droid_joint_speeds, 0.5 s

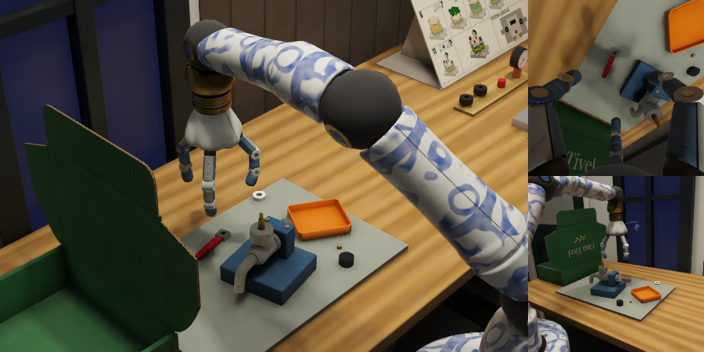R joints -21 43 -45 70 29 79 161, 606 -42 149, -1 0 -100, -100 6 1, 103, tips 0 -62 147, 50 29 147, -50 29 147. Torso joints 467. Base. Camera -108 898 957, 46 -69 -56, -84 -55 -1

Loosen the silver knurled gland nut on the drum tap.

[-0.43, -0.42, -0.25, 0.55, -0.16, -0.11, 0.17, 0.54, 0.000, 0.026, 0.000, -0.031, -0.017, 0.000, 0.033, -0.019, 0.000, -0.001, 0.000, 0.000, 0.000]
